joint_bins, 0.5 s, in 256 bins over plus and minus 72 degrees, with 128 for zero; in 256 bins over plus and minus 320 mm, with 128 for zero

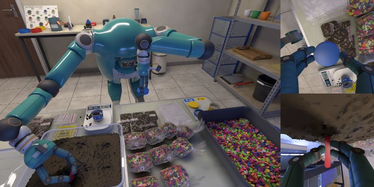R joints 73 52 -4 59 87 -73 -148, 720 -303 85, 44 65 -62, -82 57 1, 8, tips 0 -12 144, 12 14 147, -12 13 146. L joints 116 48 -62 120 -85 100 76, 406 33 172, 0 0 -100, 92 -38 0, 53, tips 0 35 146, 12 -35 147, -12 -35 147. Torso joints 269. Base. Camera 1019 -132 576, -80 19 -56, 24 97 -1

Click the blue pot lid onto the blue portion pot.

154 131 105 121 109 106 149 0 128 128 128 128 128 128 128 128 128 128 128 128 128 128 128 128 78 128 128 128 128 128 128 128 128 128 128 128 128 128
